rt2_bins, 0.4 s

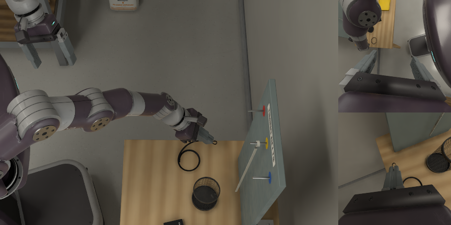R 648 -162 92, 57 -37 -73, -54 -84 1, 1. L 272 41 445, 12 -43 -89, -86 40 -31, 94. Camera 332 -672 1488, 15 41 -90, 95 -32 1

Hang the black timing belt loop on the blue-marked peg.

0 129 125 191 97 93 142 254 128 128 128 128 128 128 0
